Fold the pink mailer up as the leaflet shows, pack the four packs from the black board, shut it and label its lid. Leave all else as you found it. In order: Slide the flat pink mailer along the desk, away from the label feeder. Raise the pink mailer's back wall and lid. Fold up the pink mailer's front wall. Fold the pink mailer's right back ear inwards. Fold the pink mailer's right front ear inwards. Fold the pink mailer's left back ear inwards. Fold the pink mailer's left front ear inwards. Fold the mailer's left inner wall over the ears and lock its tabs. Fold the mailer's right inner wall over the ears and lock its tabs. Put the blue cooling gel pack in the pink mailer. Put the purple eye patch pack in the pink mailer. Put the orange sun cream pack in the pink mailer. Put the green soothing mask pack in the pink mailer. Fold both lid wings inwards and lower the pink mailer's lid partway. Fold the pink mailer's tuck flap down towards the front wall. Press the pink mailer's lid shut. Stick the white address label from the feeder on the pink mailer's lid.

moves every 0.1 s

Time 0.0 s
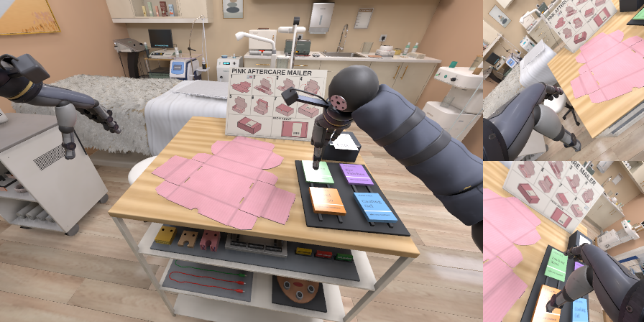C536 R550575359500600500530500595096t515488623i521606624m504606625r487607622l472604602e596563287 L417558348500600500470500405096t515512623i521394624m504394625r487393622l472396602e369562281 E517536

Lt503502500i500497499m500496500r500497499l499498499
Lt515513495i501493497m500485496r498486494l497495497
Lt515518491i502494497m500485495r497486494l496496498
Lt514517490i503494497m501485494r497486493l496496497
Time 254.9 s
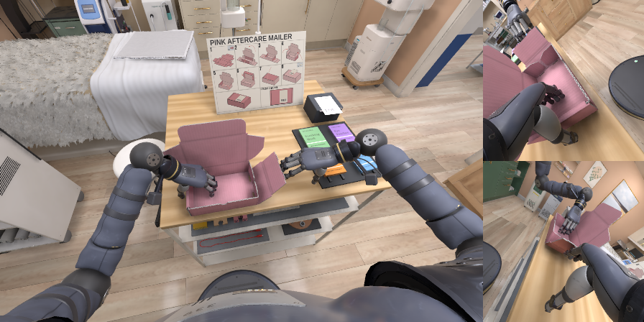C554 R546638330472596501404472501096t517487623i521603625m504605625r488606622l472604602e616604263 L463648322489599500402489485078t515500624i521407625m504407625r487406621l472406607e415627257 E492554

Rr500502500
Rr500501500
hold
hold
hold
Rm500500499 Lm497489502
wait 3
Li500496499
hold
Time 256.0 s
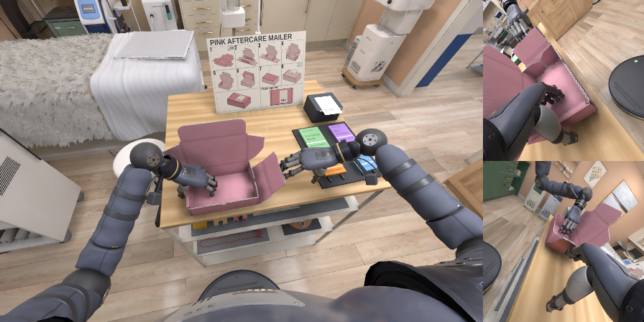C554 R546638330473596501404473501096t515488623i521605624m504607625r488607621l472604602e616604263 L463648322489599500402489485078t515500624i521406625m504407625r487406621l472406607e415627257 E492554

Rm500500501
Li500502500
Rm500499501 Li500504501
Rm500499500 Lm497487502
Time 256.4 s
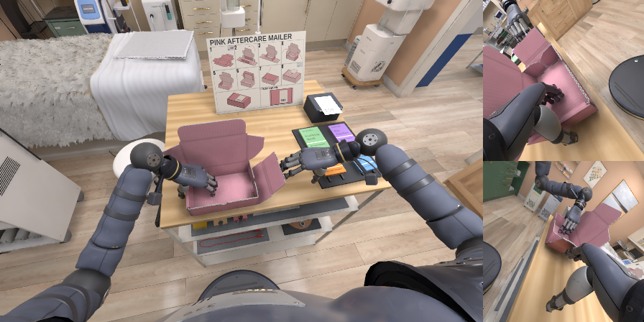C554 R546638330472596501404472501096t515488623i521605624m504607626r488607621l472604602e616604263 L463648322489599500402489485079t515500624i521404625m504408625r487406621l472406607e415627257 E492554

hold
Li500502500
hold
Li500503500m497486501
hold
Lm497485501
Rm500501499
Li500502501
hold
Lm497485501
Rm500501500
L498515501m497485501
Lm497484501
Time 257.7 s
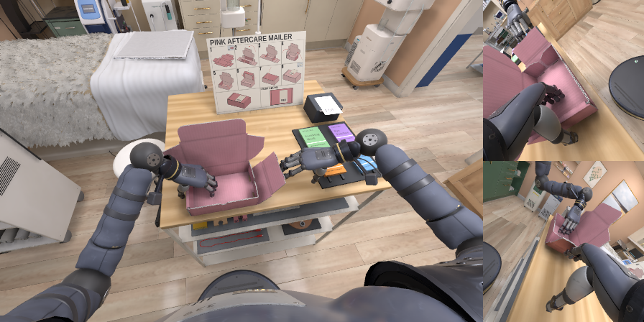C554 R546638330472596501404472501096t515488623i521605624m504607625r488607621l472604602e616604263 L463648322489599500402489484078t515500624i521406625m504407625r487406621l472406607e415627257 E492554

Li501503500
hold
R499500503500499500500t500509501i500496501m500495500r500495500l500497502
R494498507506497502500t500517501i500488501m500487500r500488500l500491505
R488496511513494504500t500516501i500489500m500487500r500488500
R486495513516493505500t500513500i500492499m500487500r500488500l500491504
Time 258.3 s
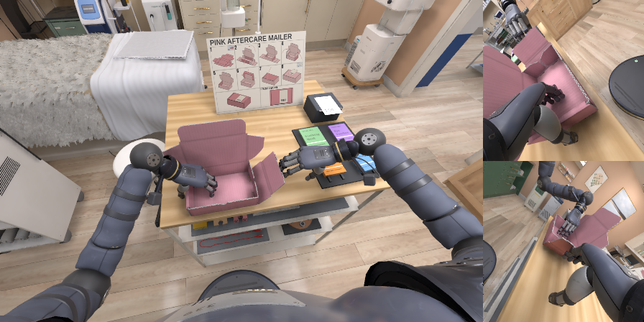C554 R544637332470595506404471496080t515501624i521595627m504597625r488598621l472599605e615605264 L463648322489599500402489484078t515500624i521407625m504407625r487406621l472406607e415627257 E492554

R486495513516493506500t500507500i500491499m500488500r500488500l500490503 Li500502501
R486495513516493506500t500502500i500499500m500500501r500493500l500493502 Lm496484501
R486496512516493505500t500512499i500495500m500499500r500495500l500494501
R485496509516494505500t501524497i500489500m500496499r500497500l500496500
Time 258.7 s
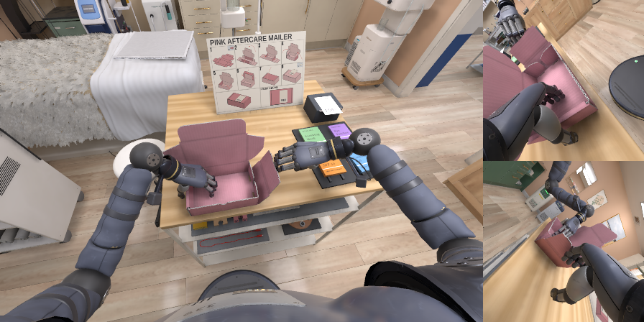C554 R537634338460588528409466476061t515511624i521588625m504587626r488585621l472587609e611610264 L463648322489599500402489484078t515500624i521407626m504407625r487406621l472406607e415627257 E492554

R484497506517495505500t502534493i500482499m500490499 Li500502500
R483499502517497505500t500492501i500498500m500497500
R482500499517498505500t499480503m500500501 Lm497484501
R481501498518498505500m500503501
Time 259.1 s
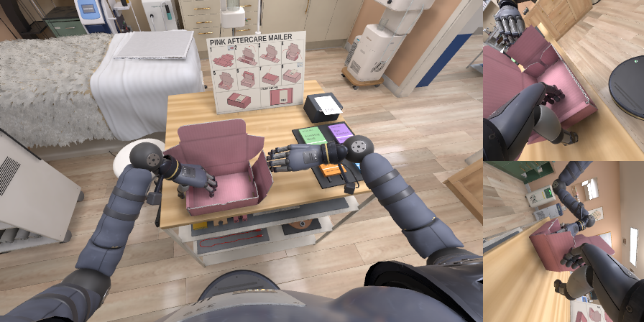C554 R530632338453575547413468463045t516520624i521579625m504580625r488583621l472584609e607615260 L463648322489599500402489484078t515500624i521407626m504407625r487406621l472406607e415627257 E492554

R480501498517498505500
R478503498514498504500 Li499502500m497483500
R476504498511498504500
R475506499506498503500m500502500
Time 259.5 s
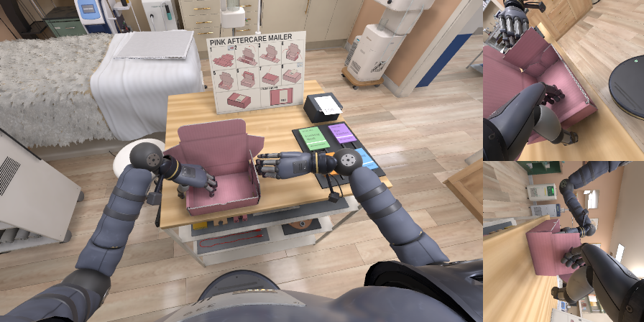C554 R520632337447560560416472454054t515512624i521581625m504581626r488583621l472584609e601620254 L463648322489599500402489484078t515500624i521407625m504407625r487406621l472406607e415627257 E492554

R475508500502498502500
R476511500500498502500
R476515500499497502500i501509501m500499500
R477518500498497502500i501512501m500499500
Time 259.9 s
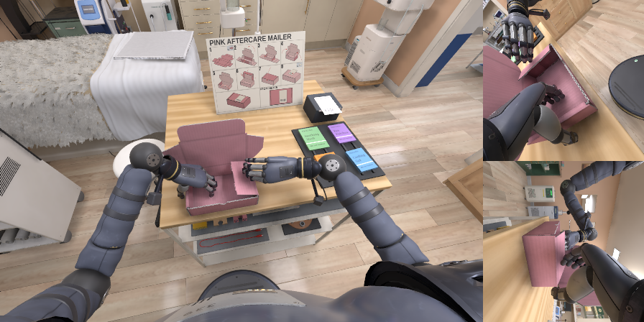C554 R510635336443556560419470450054t515512624i520578625m504583626r488583621l472584609e595624256 L463648322489599500402489484078t515500624i521407625m504407625r487406621l472406607e415627257 E492554

R482519500498497502500i502508501
R491520501499497503500i502504500
R498520502499497502500
R500514502499498501500i501499500
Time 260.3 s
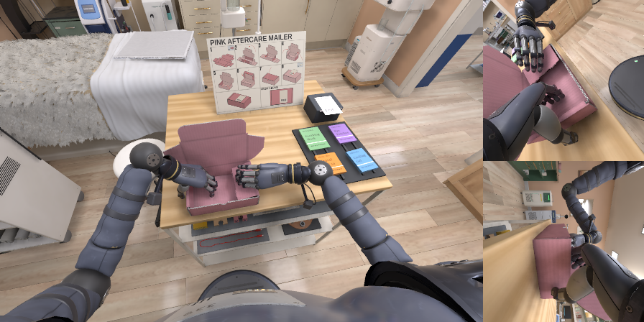C554 R506642335438555556422466447057t515512624i521586625m504582626r488583621l472584609e590627255 L463648322489599500402489485079t515500624i521406625m504406625r487406621l472406607e415627257 E492554

Ri501498500
R500503503500500500500i501497500
Ri501496500 Lm498484501
Li500503500
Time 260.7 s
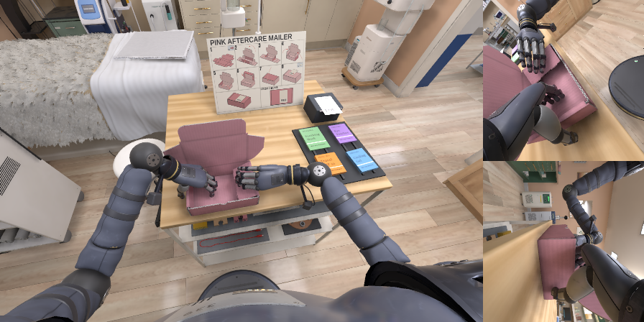C554 R505643335437554556423466446057t515512624i521585625m504582626r488583621l472584609e590627255 L463648322489599500402489484079t515500624i521406625m504406625r487406621l472406607e415627257 E492554

Ri500496500
Ri500496500 Li500504501m498485501
R501502503500501499500t500505500i500499500m500495500r500495500l500494500
R501502503500502498500 Li500502501
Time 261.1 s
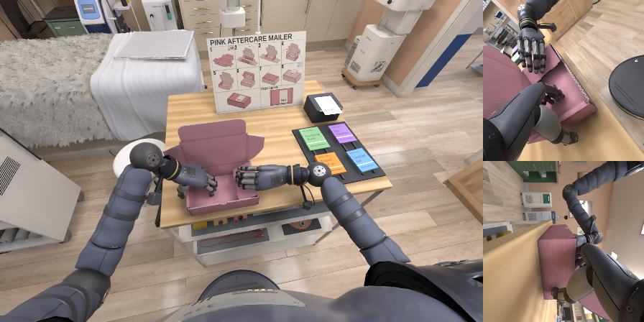C554 R505643335437554556423466446055t515512624i521584625m504581626r488582622l472582609e590627255 L463648322489599500402489484078t515500624i521408626m504406625r487406621l472406607e415627257 E492554

R502502504500503497500m500495500r500495500l500495500
R502503504500503497500t500499500i500499500m500495500r500495500l500495500 Li500502500
R502503504500503497500i500499500m500495500r500495500l500495500
R502503504500503497500i500499500m500495500r500495500l500495500 Lm497485501
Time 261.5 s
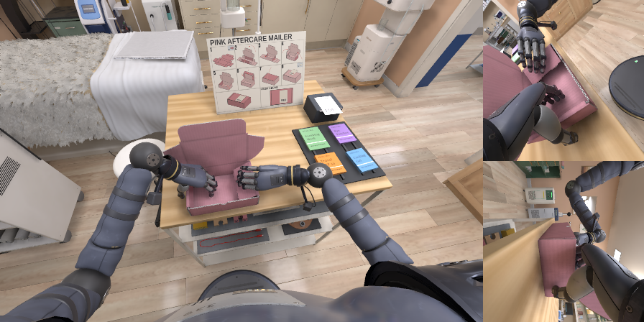C554 R506643335442557559419469450052t515514624i521587625m504574626r488575622l472575609e591626254 L463648322489599500402489484078t515500624i521408625m504406625r487406621l472406607e415627257 E492554

R501503504501504497500m500494500r500495500l500495500 Li500501500
R501503504501504497500t501510499i500493500m500497499r500501500l500503500
R502503504500503497500t502524496i500486500m500494498
R502503505500503497500t503535490i499481498m500491496
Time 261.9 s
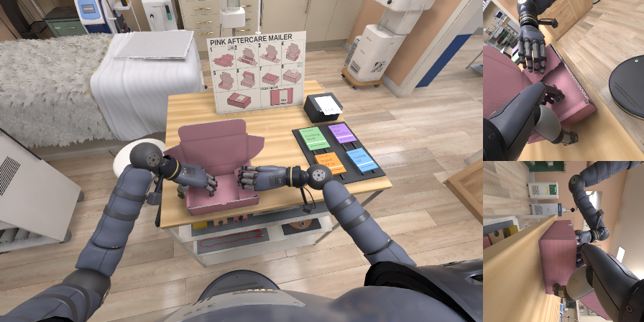C554 R507644336447558562416473453039t516523624i521584625m504571625r488573622l472575609e592626253 L463648322489599500402489484078t515500624i521407625m504406625r487406621l472406607e415627257 E492554

R502503505500504497500i499482498
R500502502500503498500t502524492i500484497m500488497r500497500l500497500 Lm497485501
R499501501500503498500t502522492i500488498m500488498r500493500l500493500
R499500501500503497500t502521492i500492499 Li500499500
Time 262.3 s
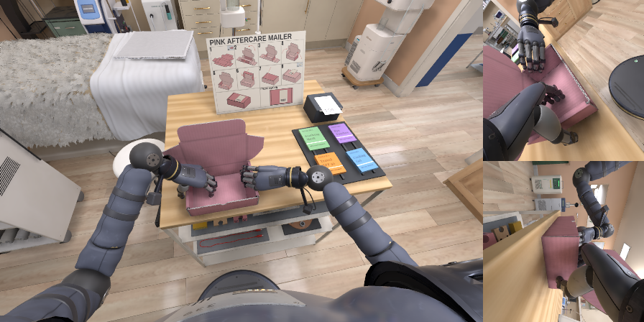C554 R508645337453560565412477458016t516534622i521568624m504563624r488571622l472573609e592626252 L463648322489599500402489485077t515500624i521408625m504407625r487406621l472406607e415627256 E492554

R499501501500503497500t503525490i500491498m501488497r500492500l501492500
R500501502500503498500t503526490i500490498m501487497 Li500499500
R500502503500503498500t503526489i500489497m501486496r500495500l500495500
R501503503500503497500t503526489m501485495r500497500l500497500
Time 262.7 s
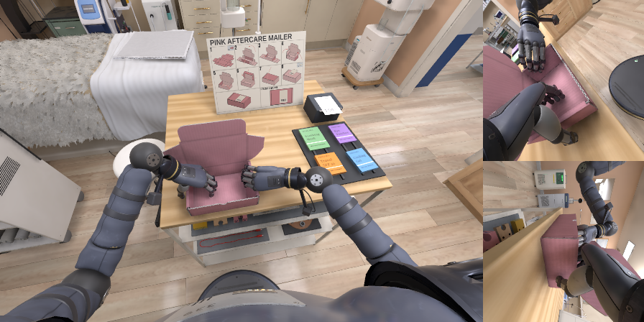C554 R509645337458561567410481461015t516535622i521568624m504563625r488563622l473565609e592626251 L463648322489599500402489484078t515500624i521408625m504407625r487406621l472406607e415627257 E492554

R501503504500503497500t503525489r500497500l500497500 Li500499500
Rt503527488i500488497 Li500499500
hold
hold
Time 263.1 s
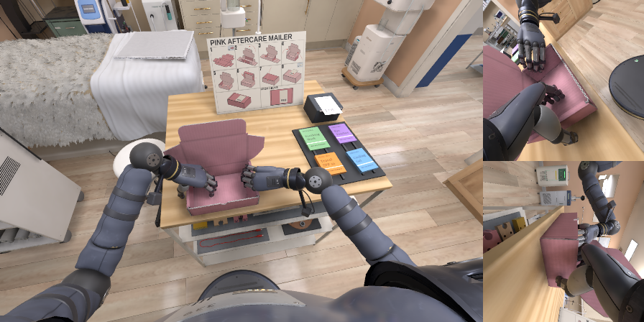C554 R509644337461562569408483464015t516535623i521567624m504562625r488560622l472562609e592626251 L463648322489599500402489484078t515500624i521407625m504406625r487406621l472406607e415627257 E492554

Rm500485494 Li500499500
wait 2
Lm496486501
hold
R502503504
Lm497487501
hold
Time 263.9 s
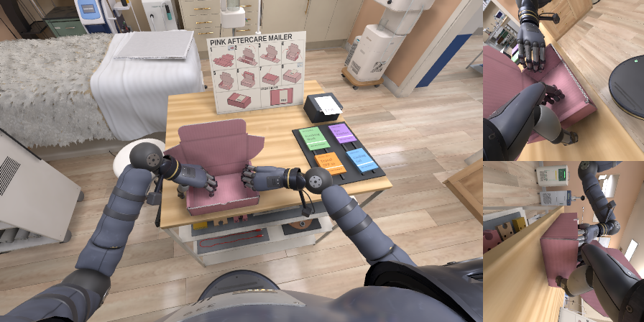C554 R509644337461562569408483464014t516535623i521567624m504562625r488560622l472562609e593626251 L463648322489599500402489484078t515500624i521407625m504406625r487406621l472406607e415627257 E492554

R501503504 Li501498500m497487502
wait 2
R501502504
R501500504
R501499504
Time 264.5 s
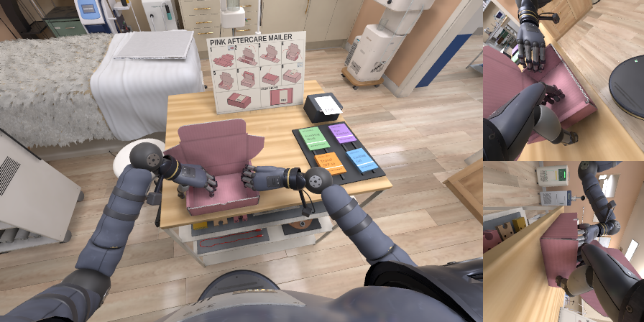C554 R509644337462562568408483464014t516535623i521567624m504562625r488560622l472562609e593626251 L463648322489599500402489484078t515500624i521407626m504406625r487406621l472406607e415627257 E492554

R501498504
R501497504t503529487i499487497m501483494r500498500l500498500
R501496504
Li500499500
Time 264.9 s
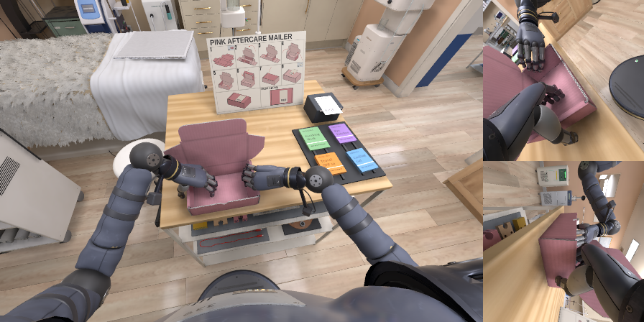C554 R509644337462562568408484464013t517534624i521565625m504560626r488558622l472560609e593626251 L463648322489599500402489484080t515500624i521405625m503405625r487406621l472406607e415627256 E492554

Rt502532485i499487496m500483493r500498500l500498500
Lm498489501
hold
Li499501500m499489502
R500498501500501501500 Li499502500m499490502
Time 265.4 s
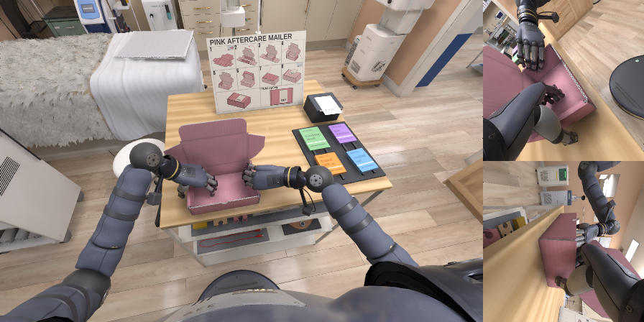C554 R509644337462562568408484464013t517534624i521564625m502559626r488557622l472558609e593626251 L463648322489599500402489484080t515500624i521405625m503405625r487406621l472406607e415627256 E492554

R500498501499501503500
R500498502499501504500t501533485r500495498 Li500502500m499491502
R500498502499500504500 Li500502500
R501498501499500504500
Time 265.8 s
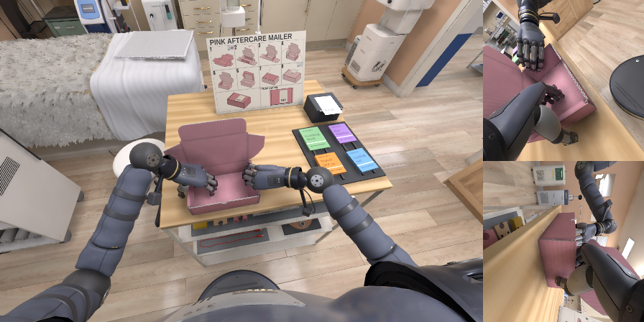C554 R509643337460561568409480464013t517534624i520564624m502559626r487557622l472558609e592626250 L463648322489599500402490484079t515500624i521407625m503405625r487406621l472406607e415627256 E492554

R501498502499501505500 Lm500491502
Rt501533484i500490497m503483492 Lm500492502
Li501500500
hold
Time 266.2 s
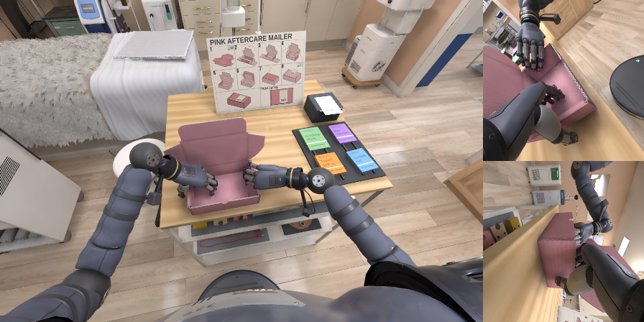C554 R509643337458560568410476465013t517534624i521564625m503560627r487557622l472558609e592626250 L463648322489599500402490484079t515500624i521407625m504405625r487406621l472406607e415627256 E492554

Lm500493502
Li500499500
R500499501499500502500 Lm499494503
R501499501499500504500
R501499501499500505500
R501498501499500505500t500533484m502482491 Lm499495503
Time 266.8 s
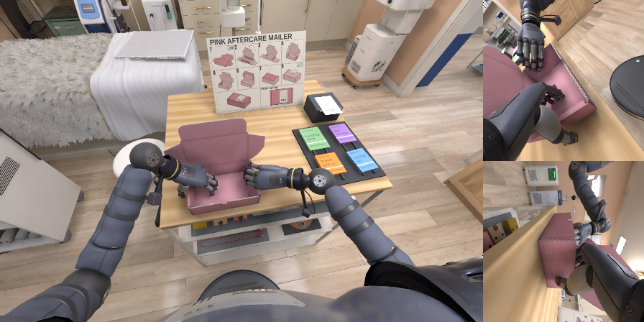C554 R509643337455559567411473464013t516534624i521564625m503560627r487558622l472558609e592626249 L463648322490599500402490484079t515500624i521407625m504405625r487406621l472406607e415627256 E492554

R501498501499500504500
R501498501499501504500 Lm500495503
R501498501499501504500
hold
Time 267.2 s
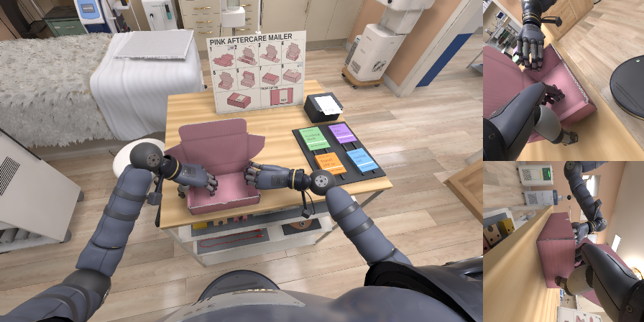C554 R509643337453557567412468465013t517534624i521563624m506560627r487559623l472558609e591627248 L464648322490599500402490484079t515500624i521407625m504405625r487406621l472406607e415627256 E492554

Rt499533484i499491497r501492497
hold
Lm499496503
R500499501t499517494i500496499m499490496r501496498
R500500501t501500500i501500500m500499500r499500500
R500501500497500498500t500499500i500502500m500501500r500502500l500502500
R498503499492501494500t499498500i500503500m501503500r500503500l500503500 Lm500496503
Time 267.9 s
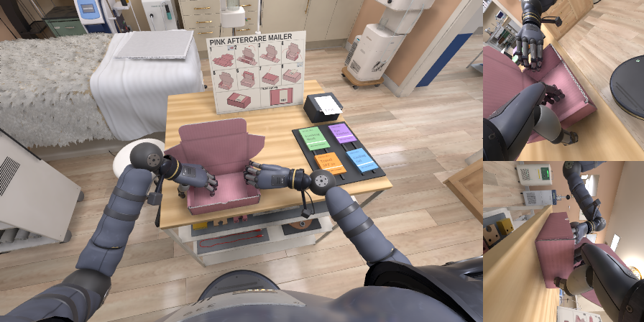C554 R509643337453557567412467465016t518532625i521564625m506561628r487560623l472558609e592626248 L463648322489599500402490484079t515500624i521407625m504406625r487406621l472406607e415627256 E492554

R497506498488501489500t499498499i500503500m501503499r500504500l500505500
R497507497485502487500t499493499i500507500m500507498r500511499l500509500
R497506497484502486500t500491499i500511500m499509497r501509499l500509500
R496505498484502486500t499493500i500511500m498509497r501507499l500510500
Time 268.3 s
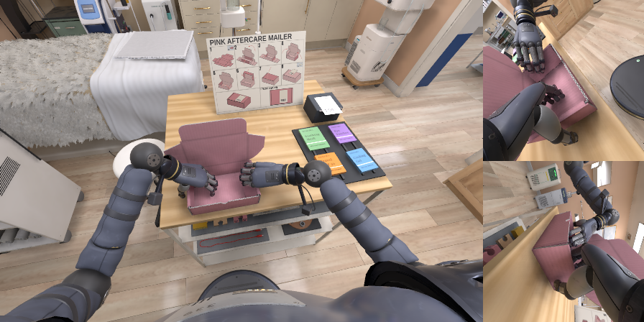C554 R508645335466577554406478473033t516524624i521574625m506570626r487570622l472568609e593625257 L463648323489599500402490484079t515500624i521407625m504406625r487406621l472406607e415627256 E492554

R496505499484503485500t499497500i500508500m498506498
R496505499484503485500t499500501m498503499 Lm501497502
R497504500488502489500m498500500
R498503501i500497500m499498500
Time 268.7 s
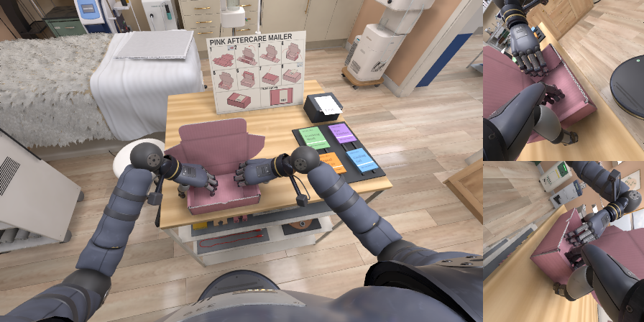C554 R508647333484592537402491480043t515521624i521582625m503576624r488572621l472574609e589624268 L464648323489599500402490484079t515500624i521406625m504406625r487406621l472406607e415627256 E492554

R499502501498500499500t500501500i500496501m499497501
Ri500496501m500497501
Ri500497500m500497501 Li499501500
Ri500497500m501497501
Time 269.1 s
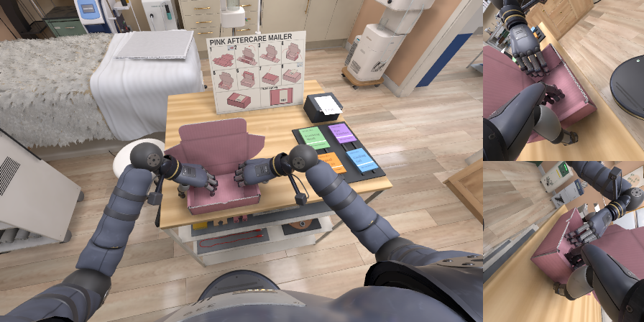C554 R508647333485592535402492480039t515522625i521579626m503574625r488572621l472574609e589624268 L463648323489599500402490484079t515500624i521406625m504406625r487406621l472406607e415627256 E492554

Ri500497499m501497500 Lm501498503
R499501501i500499500
Li500501501
Rm501498500
Ri500499500
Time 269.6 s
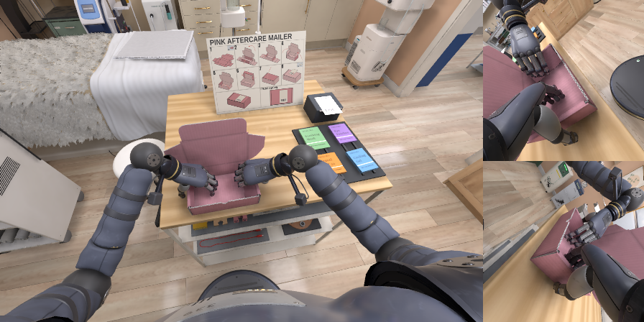C554 R507647333485592535402492480037t515522624i521577626m504572625r488572621l472574609e588624268 L464648323489599500402490484078t515500624i521407626m504406625r487406621l472406607e415627256 E492554

Ri500497500 Lm501498503
Rt500504500i500495500r500496500l500496500
R501501502t500505500i500494500r500495500l500495500 Lm500499503
R502501502500499501500t500505500i500499500r500495500l500495500
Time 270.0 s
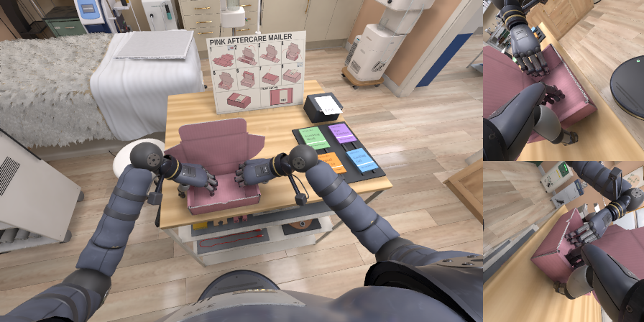C554 R508647333485592535402492480032t515525625i521573626m504571626r488568621l472570609e589624268 L464648323490599500402490484078t515500624i521407626m504406626r487406621l472406607e415627256 E492554

R502501502t501511497i500493498m500496498 Li500500499
R502501502499500501500t502523492i500486496m500492497
R501501502499500501500t504531487i499481495m500490497 Lm501499502
R500500502500499502500i499486496
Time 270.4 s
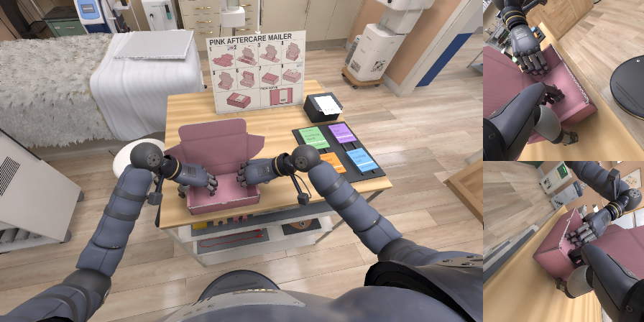C554 R508648333483592535403490479019t515532623i521567624m504566624r488566621l472568609e589624267 L463648323489599500402490484078t515500624i521407625m504407625r487406621l472406607e415627256 E492554

R500500501t503528489i499485496m500492498r500497500l500498500 Lm500498502
R500500501499499501500i500484496m500491498l500497500
R500500502499499501500t503528488i500483495m500490497r500496500l501496500
R500500502499500502500t504528488i500483495m500490497r500497500l501497500 Li500500501
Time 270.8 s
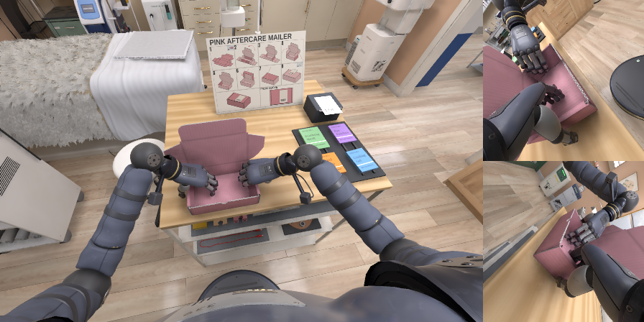C554 R509648333480592534403488478014t515535623i521564624m504563624r488563622l472565609e590623267 L464648323489599500402489484078t515500624i521407625m504407625r487406621l472406607e415627256 E492554

R500500501499499503500
R500499501499498504500t503528488i499485495m500491497r500495498l500498500 Lm500498503
R499498501499498505500t503528487m501491497l500497500 Li501500500
R498498501499498505500i499488496
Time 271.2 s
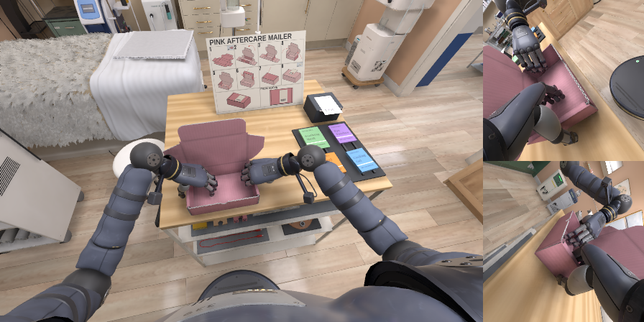C554 R510648333474591533405482476004t515539622i520558623m504558623r488559620l473562609e591623266 L463648322489599500402489484077t515500624i521408626m504408625r487406621l472406607e415627256 E492554

R497497501499498505500t503526488i500490497m501493498l500497500
R498497502499498505500r500498500 Li500498500m500496502
R498497502500498506500t503527487i500489496m500492497 Lm500495502
R499497502500499505500i500488495m500491496l500497499
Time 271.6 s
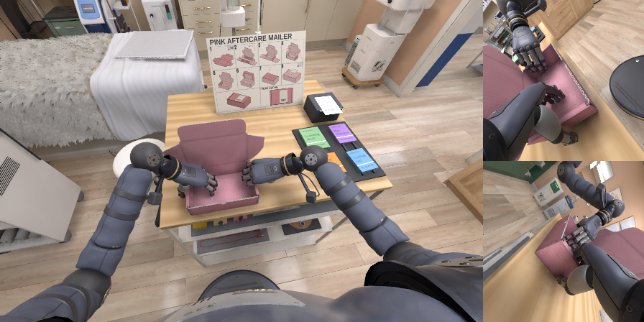C554 R510648333467589531407475473004t516539622i521558624m505558624r488560621l472561610e592623265 L463648322489599500402489484077t515500624i521407626m504408625r487406621l472406607e415627256 E492554

R498497502499500504500i499488496r500497499
R498497502499500502500l501496499 Lm500494502
R498497502500500501500i499489496r501496499
R498497502 Li500498500
hold
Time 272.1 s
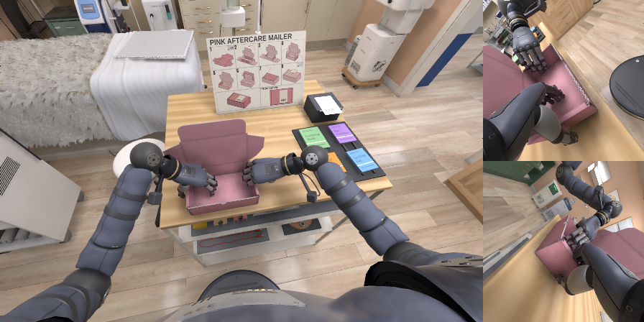C554 R510648333466589530407474473004t516539623i521558624m505558624r488559621l473561610e592623265 L463648322489599500402489484077t515500624i521407626m504408625r487406621l472406607e415627256 E492554

R497498501501502498500 Lm500493501
R497499501502503495500 Li499498499
R497500501502503493500
R497501501501504493500
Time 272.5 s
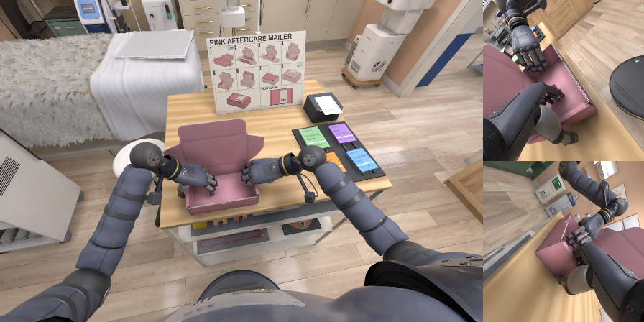C554 R510648333473591533405481475004t516539623i521558624m505558624r488559621l473560609e592623266 L463648322489599500402489484078t515500624i521406625m504407625r487406621l472406607e415627256 E492554

R497502501501504493500 Lm501493502
R497502501501504493500
hold
R498502502500501498500 Li499500500
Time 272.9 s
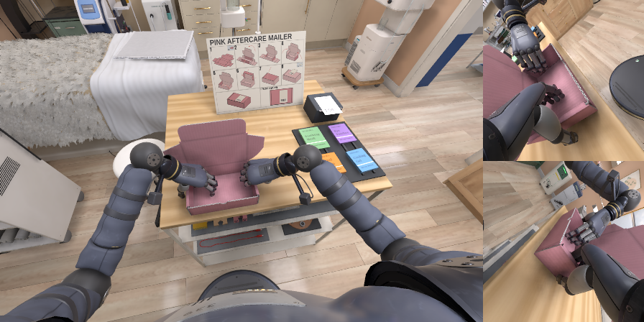C554 R510648333483592535403490479004t516538623i521557624m505557624r488558621l473559609e591623268 L463648323489599500402489484078t515500624i521406625m504407625r487406621l472406607e415627257 E492554

Lm501493502
Rt502527487i500490496r500496498
R498502502501500501500t501524490i500492497r500497499 Li500500501
R499502503506500502500t500519492i500495498m500494497r500498499l500499500 Lm501492503
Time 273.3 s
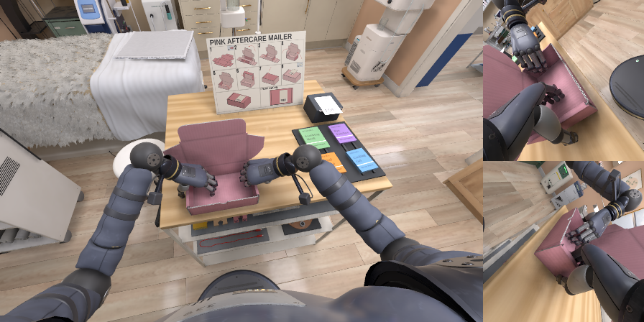C554 R509648333483592536403490479004t516538623i521557624m505557623r488558621l473559609e591623268 L463648323489599500402489484078t515500624i521406625m504407625r487406621l472406607e415627257 E492554

R499501503511499504500t500516494i499497499m500495498
R499501504515499505500t500514495i499498499e504504480 Lm501492502
R499500506516499506500t499512496i500499500m500496498r500499499l501499500
R498499506516499506500t498511497i500499500 Li499500500
